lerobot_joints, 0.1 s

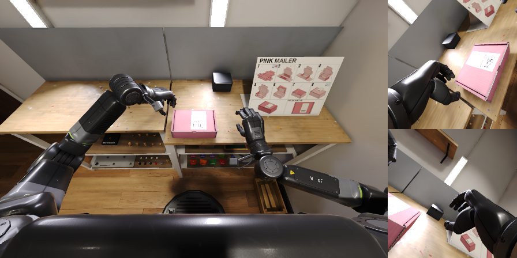R joints 20 62 -63 135 -56 -61 100, 421 -192 153, 82 11 -56, 56 7 83, 39, tips 15 20 124, 21 74 125, 4 74 125, -12 75 122, -27 77 109. L joints 45 37 -40 115 48 -76 16, 483 115 152, 10 -6 -99, -80 59 -11, 41, tips 15 -20 124, 21 -75 125, 4 -77 125, -12 -74 122, -27 -76 109. Torso joints 307. Base. Head 0 54. Camera 78 0 586, 56 0 -83, 0 -100 0
{"right_j1.pos": 19.6, "right_j2.pos": 62.4, "right_j3.pos": -63.3, "right_j4.pos": 134.6, "right_j5.pos": -56.3, "right_j6.pos": -61.0, "right_j7.pos": 100.1, "right_grip.pos": 41, "right_thumb_x.pos": 14.6, "right_thumb_y.pos": 19.7, "right_thumb_z.pos": 124.3, "right_index_x.pos": 21.0, "right_index_y.pos": 74.1, "right_index_z.pos": 124.9, "right_middle_x.pos": 3.9, "right_middle_y.pos": 74.2, "right_middle_z.pos": 125.2, "right_ring_x.pos": -12.5, "right_ring_y.pos": 74.7, "right_ring_z.pos": 122.0, "right_little_x.pos": -27.5, "right_little_y.pos": 76.5, "right_little_z.pos": 109.4, "left_j1.pos": 45.5, "left_j2.pos": 37.1, "left_j3.pos": -40.2, "left_j4.pos": 114.6, "left_j5.pos": 48.4, "left_j6.pos": -76.3, "left_j7.pos": 16.2, "left_grip.pos": 42, "left_thumb_x.pos": 15.2, "left_thumb_y.pos": -20.4, "left_thumb_z.pos": 124.1, "left_index_x.pos": 20.7, "left_index_y.pos": -75.2, "left_index_z.pos": 125.4, "left_middle_x.pos": 4.1, "left_middle_y.pos": -77.0, "left_middle_z.pos": 125.2, "left_ring_x.pos": -12.3, "left_ring_y.pos": -74.3, "left_ring_z.pos": 121.7, "left_little_x.pos": -27.4, "left_little_y.pos": -76.3, "left_little_z.pos": 109.3, "t1.pos": 306.9, "forward.pos": 0.0, "left.pos": 0.0, "turn_left.pos": 0.0, "pan.pos": -0.1, "tilt.pos": 54.1}

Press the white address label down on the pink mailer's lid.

{"right_j1.pos": 19.6, "right_j2.pos": 62.5, "right_j3.pos": -63.3, "right_j4.pos": 134.6, "right_j5.pos": -56.4, "right_j6.pos": -61.0, "right_j7.pos": 100.2, "right_grip.pos": 41, "right_thumb_x.pos": 14.7, "right_thumb_y.pos": 19.5, "right_thumb_z.pos": 124.3, "right_index_x.pos": 21.0, "right_index_y.pos": 74.1, "right_index_z.pos": 124.9, "right_middle_x.pos": 4.0, "right_middle_y.pos": 74.0, "right_middle_z.pos": 125.1, "right_ring_x.pos": -12.5, "right_ring_y.pos": 74.7, "right_ring_z.pos": 122.0, "right_little_x.pos": -27.4, "right_little_y.pos": 76.7, "right_little_z.pos": 109.4, "left_j1.pos": 51.6, "left_j2.pos": 24.4, "left_j3.pos": -47.5, "left_j4.pos": 107.6, "left_j5.pos": 37.8, "left_j6.pos": -86.8, "left_j7.pos": 27.2, "left_grip.pos": 35, "left_thumb_x.pos": 15.2, "left_thumb_y.pos": -23.4, "left_thumb_z.pos": 124.1, "left_index_x.pos": 20.7, "left_index_y.pos": -70.2, "left_index_z.pos": 125.4, "left_middle_x.pos": 4.1, "left_middle_y.pos": -72.0, "left_middle_z.pos": 125.2, "left_ring_x.pos": -12.3, "left_ring_y.pos": -70.0, "left_ring_z.pos": 121.7, "left_little_x.pos": -27.4, "left_little_y.pos": -73.0, "left_little_z.pos": 109.4, "t1.pos": 306.9, "forward.pos": -0.1, "left.pos": 0.0, "turn_left.pos": 0.0, "pan.pos": 0.0, "tilt.pos": 54.1}
